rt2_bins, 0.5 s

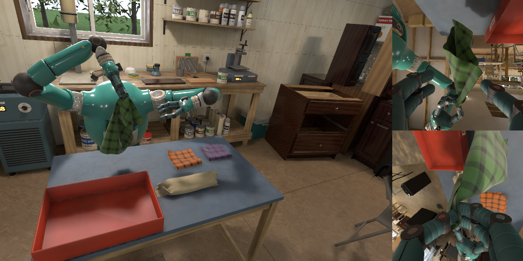R 426 -7 369, 52 35 -78, -85 14 -51, 0, tips 0 -6 143, 12 6 145, -12 8 145. L 448 154 287, -14 -93 -34, 99 -15 1, 67, tips 0 43 145, 12 -42 146, -12 -42 146. Base. Camera 1330 -113 689, -79 40 -46, 40 91 11

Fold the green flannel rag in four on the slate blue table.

0 126 125 126 113 175 85 255 128 128 128 128 128 128 128 128 128 128 128 128 128 128 128 119 128 128 128 128 128 128 128 128 128 128 128 128
